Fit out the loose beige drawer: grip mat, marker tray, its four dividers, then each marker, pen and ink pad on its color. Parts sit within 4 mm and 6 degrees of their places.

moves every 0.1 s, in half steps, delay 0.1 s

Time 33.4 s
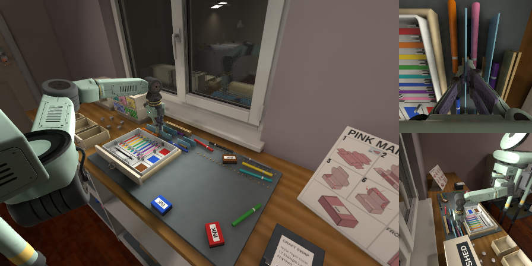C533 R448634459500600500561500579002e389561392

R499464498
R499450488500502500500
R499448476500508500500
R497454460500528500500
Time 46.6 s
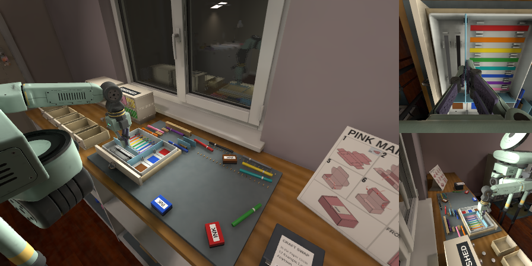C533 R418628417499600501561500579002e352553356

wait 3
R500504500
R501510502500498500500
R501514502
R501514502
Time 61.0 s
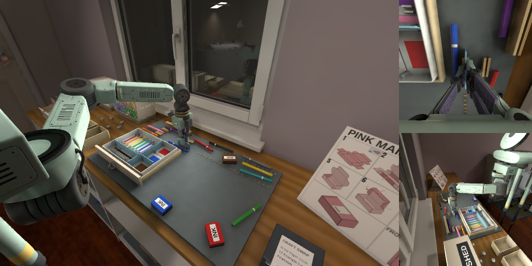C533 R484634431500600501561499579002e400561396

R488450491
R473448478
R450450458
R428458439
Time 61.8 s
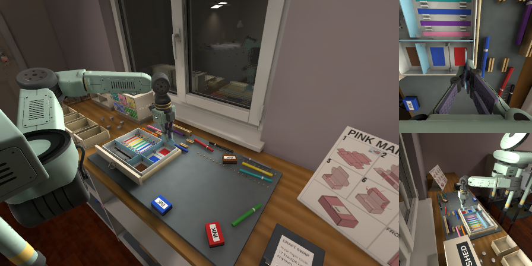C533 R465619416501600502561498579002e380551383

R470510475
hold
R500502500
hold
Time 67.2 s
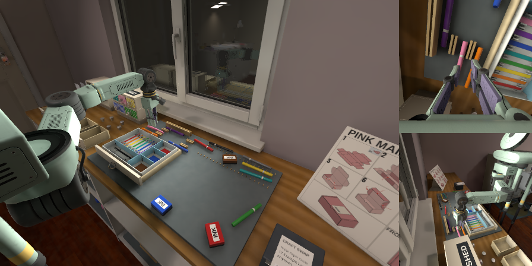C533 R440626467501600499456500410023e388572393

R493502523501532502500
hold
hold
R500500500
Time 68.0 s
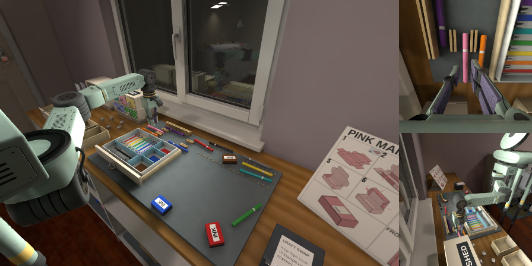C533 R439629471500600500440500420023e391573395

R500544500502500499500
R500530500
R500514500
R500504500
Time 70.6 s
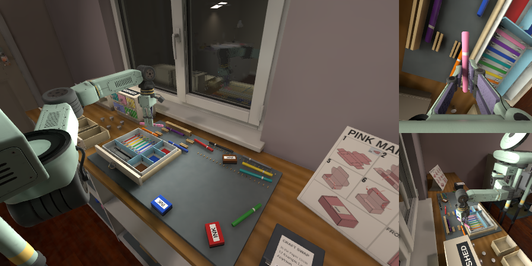C533 R438621455498599484484484403012e387568392

R496494440477440500500
R498500438478440497500
R499502440478442494500
R499504440479440493500
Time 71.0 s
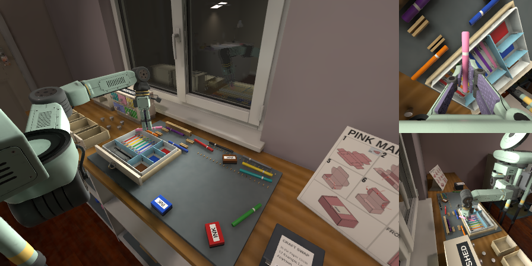C533 R438620442508595471525470408012e381567389

R499506443481442492500
R499508443483442488500
R499510443483444485500
R499510450487452487500
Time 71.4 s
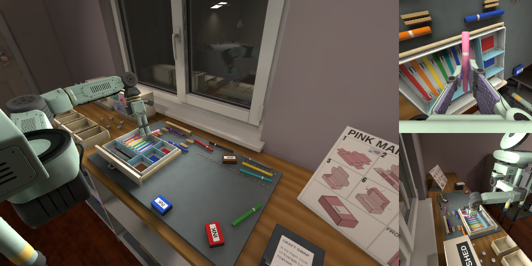C533 R438622430528590466557456431012e368570380

R501512459490464490500
R500508474494480495500
hold
hold
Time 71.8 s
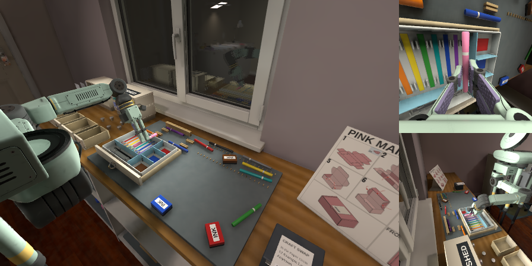C533 R438623422540586469568449448012e358574370

hold
R508516497
R514530492499500498500
R519536488
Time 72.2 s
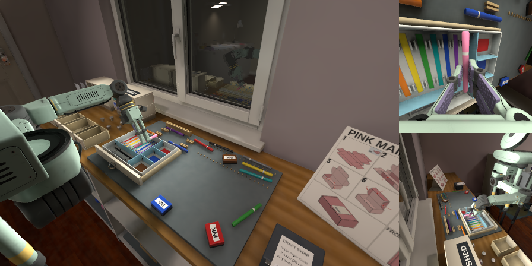C533 R439627422540586468568449448012e358576371

R516534488
R513530487
R508522491
R506514495
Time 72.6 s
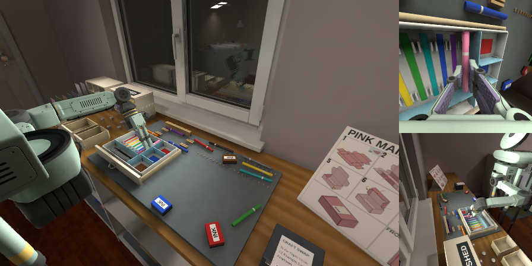C533 R442632420541586468568448448012e358578371

R503506498
R502502499
R500500500500500500510
R500500500500500500503
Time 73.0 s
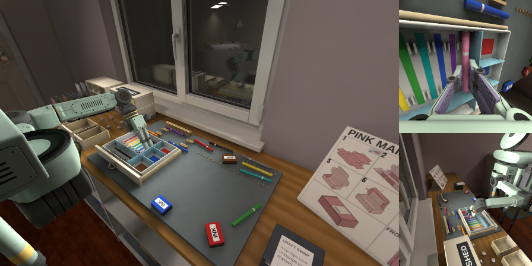C533 R442634419541586468568448448012e358579371

hold
hold
hold
hold
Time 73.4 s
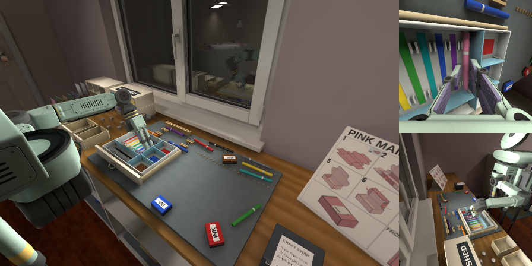C533 R442633419541586468568448448021e358579371

hold
hold
hold
R495490504
R489478509
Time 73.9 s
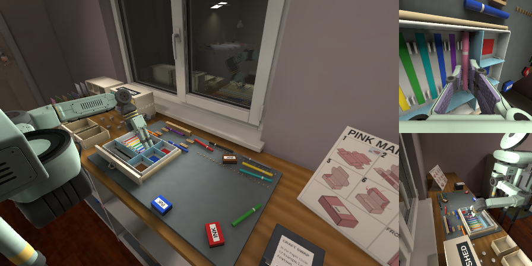C533 R442633419541586468568448448016e358579371

R484466512
R485462517
R502460519501504502500
R524460522501510502508
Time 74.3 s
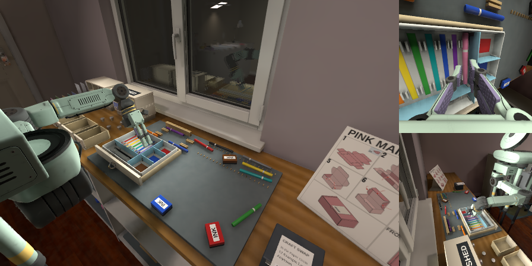C533 R440626422541586468568448448016e359575372

R550470519506528505500
R570484519511548511500
R579496514515560513500
R583502512517562512500
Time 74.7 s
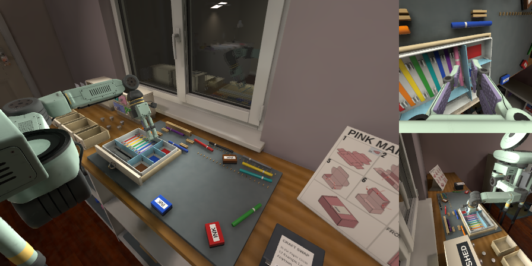C533 R449621426530589465558454433024e369571381

R579504510519562508500
R581504510519562505500
R581508510520560503500
R580510509520560503500
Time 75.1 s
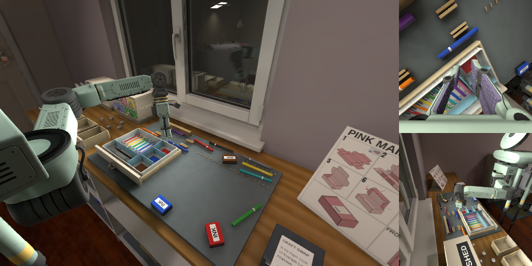C533 R466622428508594468524467409024e389568393

R580510509520562500500
R583508509520562497500
R583510509521562494500
R585510508519562493500
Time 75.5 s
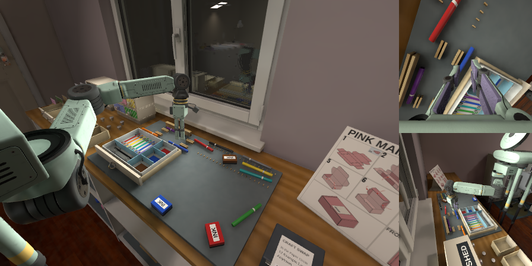C533 R483624430496598480481480404024e406567399

R583510509518560491500
R583510509517560489500
R570506509514550489500
R556504507510536490500
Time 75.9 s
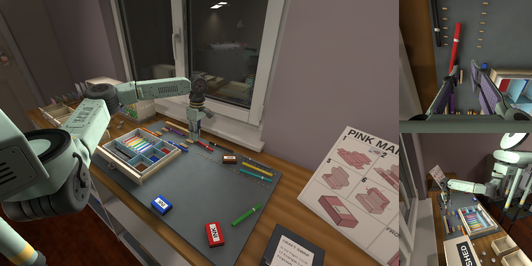C533 R501626432496600495440494420024e419568401

R531502504505518494500
R510502500502506499500
R500500500
hold
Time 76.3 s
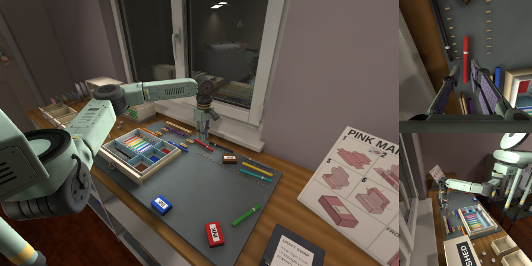C533 R508626433500600500427500432024e424569402

R498502501
R497520500
R498542497502500499500
R499550498
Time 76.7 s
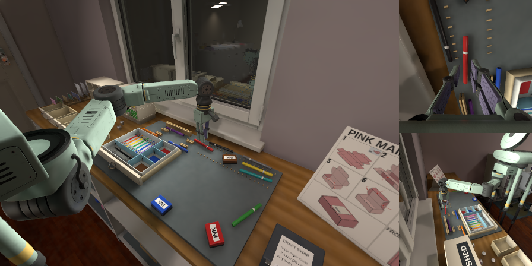C533 R508629433500600500427500431024e423569402

R500546500
R500530500
R500514500
R500504500
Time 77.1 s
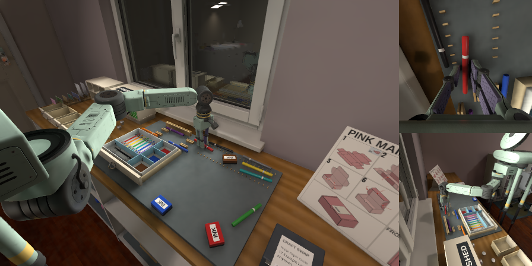C533 R508637433500600500427501432024e422574402

hold
R500500500500500500486
hold
hold
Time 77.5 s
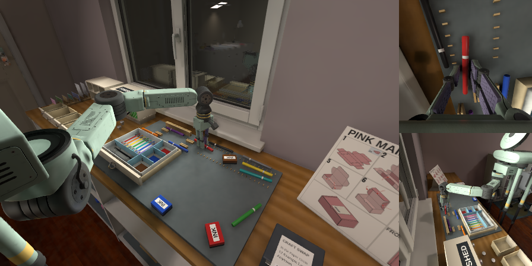C533 R508637433500600500427501431021e422574402

hold
hold
hold
R500500500500500500496
hold
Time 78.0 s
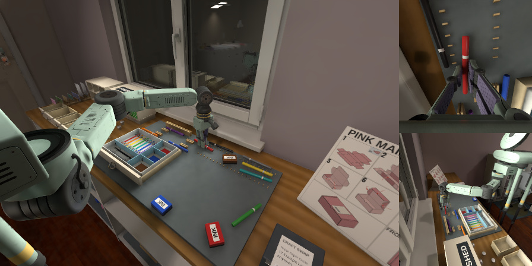C533 R508637433500600500427501432013e422574402

hold
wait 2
R500488500
R497476500
R490460500
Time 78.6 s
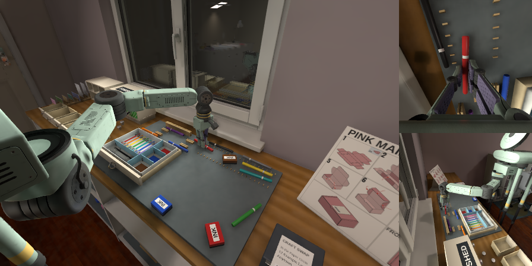C533 R508637433500600500427501432012e422573402

R476452501500496500500
R451448505505480496500
R426454506507464492500
R411464506510452490500
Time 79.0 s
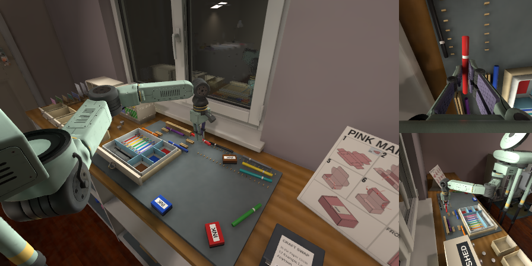C533 R502627433501600502431502427012e417568401

R406476507514446492500
R408484508515442493500
R406488509516442495500
R405492508516442495500
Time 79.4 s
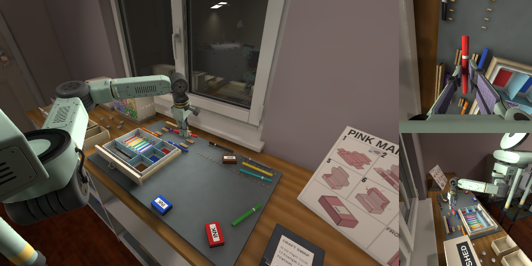C533 R483621435505599514464515408012e395563395

R402496507518442497500
R402498507517444499500
R399500507517442502500
R404502506516442505500
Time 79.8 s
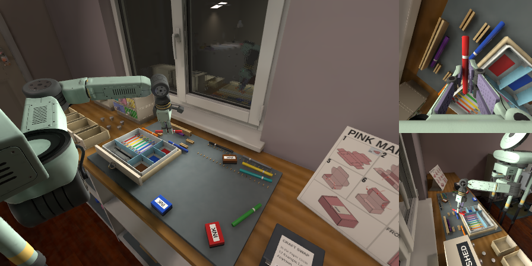C533 R463620436499596528505528404012e379559386

R401504509518440507500
R402506507516442508500
R401506506515442509500
R402508505514442512500
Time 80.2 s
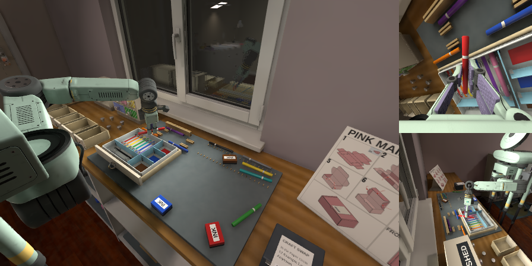C533 R442621438483592535542539418012e371555378

R408510505513446513500
R424510506510458510500e491500492
R444508503508472507500e492506493
R470504500504484505500
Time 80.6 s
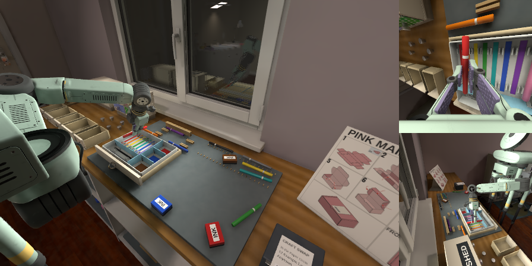C533 R423623439463587533565550443012e368553375

R492502499
hold
R500500500
R498502501
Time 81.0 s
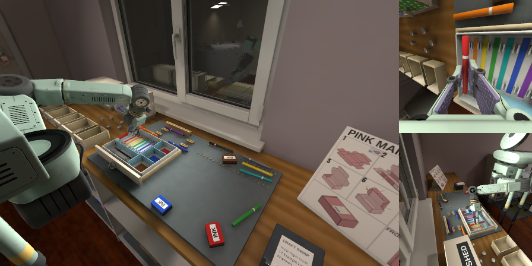C533 R419623439459585532568552448012e368553375

R495514506499500498500
R490528510497500500500
R487536513
R484534512
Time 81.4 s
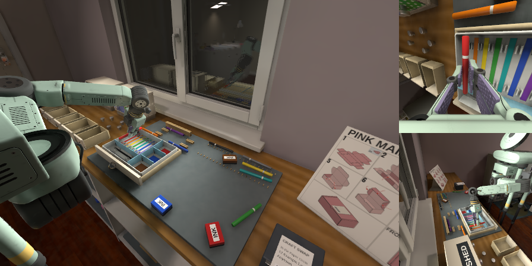C533 R418626440459586531568551448012e367555375

R486526511
R489520509
R494514505
hold
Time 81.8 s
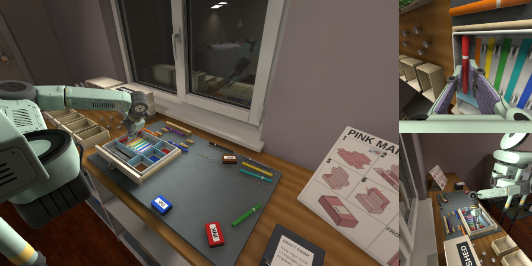C533 R415632442459586531568551447012e367558376

R498502501
R500500500500500500510
R500500500500500500503
hold
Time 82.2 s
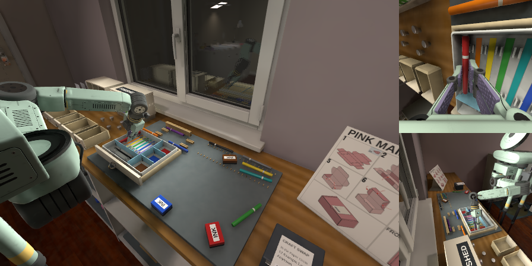C533 R415633442459586531568551447014e366558376

hold
hold
hold
R505490496
R511478491
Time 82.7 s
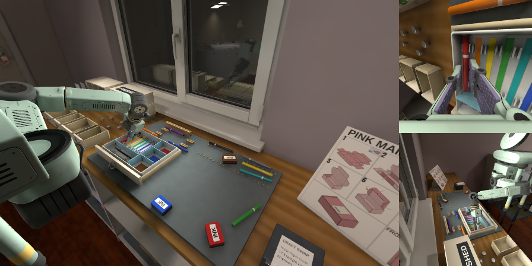C533 R415633442459586531568551447016e366558376

R516468488
R519464488499502498500
R522464498498512497500
R523468510495522494508
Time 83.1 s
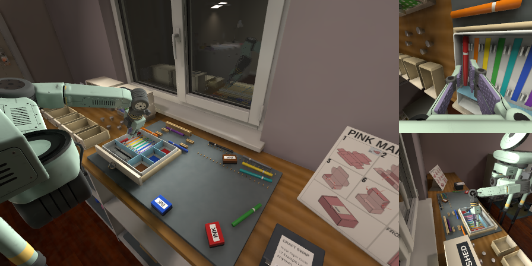C533 R418627440459586531568551447016e367555375

R524476522490540490500
R524484527486554488500
R520490530483560488500
R522492531481562489500
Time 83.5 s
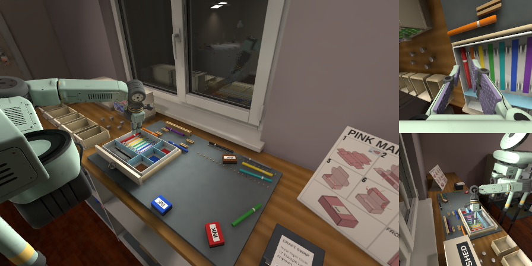C533 R423622444473590534554543428024e365555373

R520496533483560491500
R520498533482560493500
R520500533479562496500
R519502531479562499500
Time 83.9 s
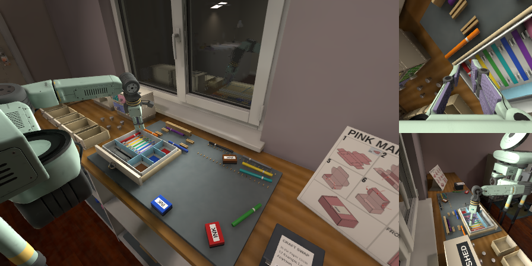C533 R427621451494596528519529406024e363559373

R519506531480560500500
R516508531481560502500
R516512531481562505500
R515516529483560508500
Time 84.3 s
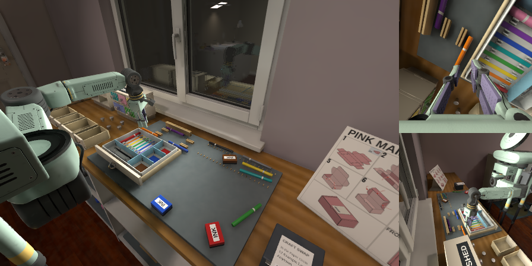C533 R431622457504599513476514404024e370564380

R514520525485554509500
R512520519489542509500
R507514512494524505500
hold
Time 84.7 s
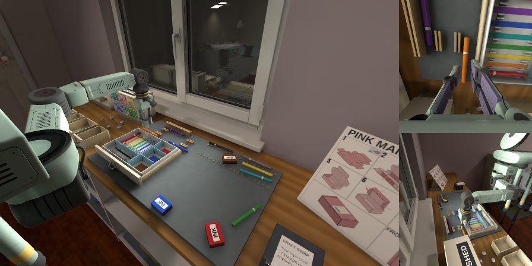C533 R434626463501600500439500420024e382568389

hold
hold
R499522498503500500500
R499544498
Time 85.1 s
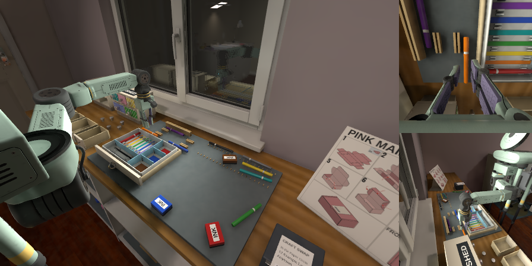C533 R434626463500600499438500421024e382568390

R499552498
R500544500
R500530500
R500514500
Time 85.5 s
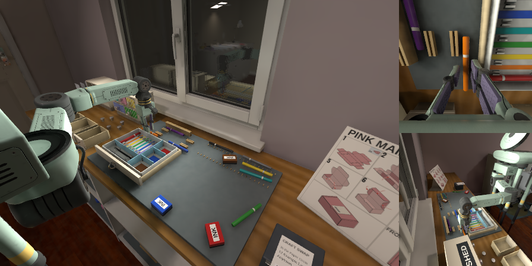C533 R434636463500600500438500421024e381572389

hold
hold
R500500500500500500486
hold
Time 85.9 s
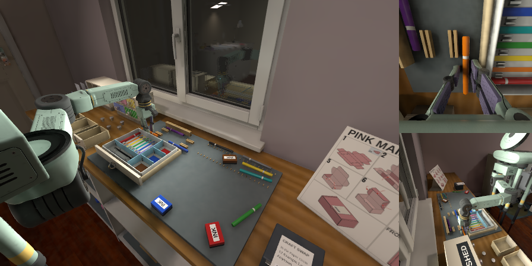C533 R434637463500600500438500421024e381573390

hold
hold
hold
hold
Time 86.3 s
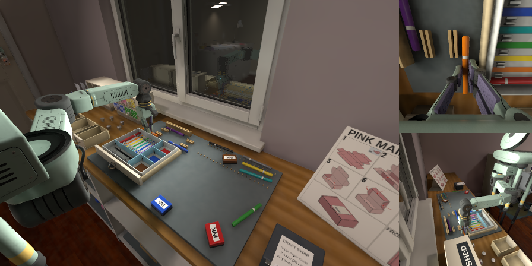C533 R434637463500600500438500421013e381573390

R500488500500500500496
R500474500
R498454494
R494442489500496500500
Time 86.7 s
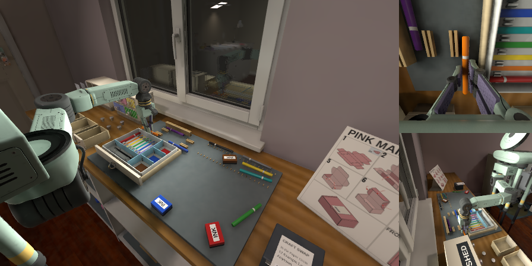C533 R434634463500600500438500421012e381570389

R489444483504478499500
R487456477505456496500
R485470474505442496500
R482478471506436498500e465486471
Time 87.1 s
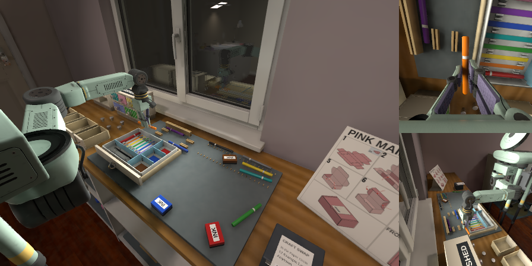C533 R432623459501600504456504410012e375564384

R481486469509434498500
R482490466509434498500
R482494466507434499500
R482498466507432499500
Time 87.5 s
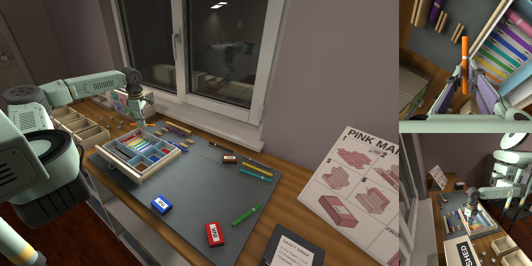C533 R428620452499599510502510401012e368561378

R480504467508434501500
R479506466508432504500
R480506465506434505500
R480510467506436505500
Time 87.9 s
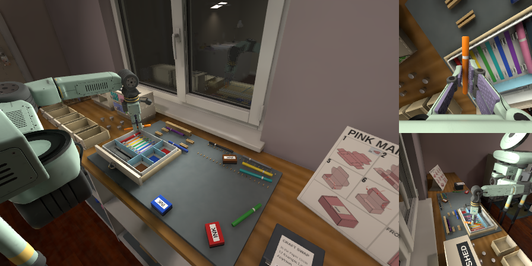C533 R424621446493599514543516411012e365557374

R480514467505442504500
R484514472502452503500
R489508483502472503500
hold
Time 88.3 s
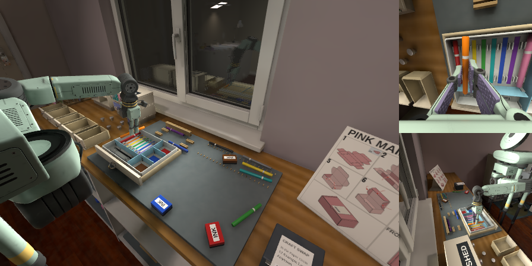C533 R420623439484598513574520436012e363554371

R500500500500498500500
hold
R502504499
R498516501
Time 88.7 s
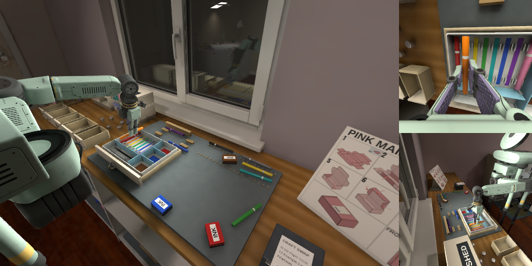C533 R420624439483598513577521440012e364554371

R496530505497500500500
R495536506
R494536505
R495530504
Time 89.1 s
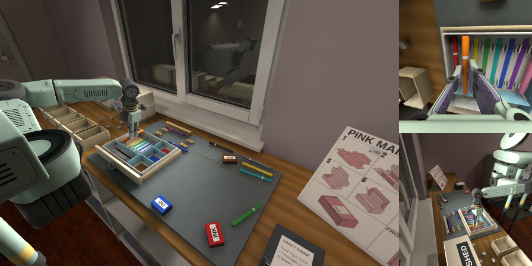C533 R419630440483598511577520440012e363557372

R497522502
R498512501
R498506501
R500504500
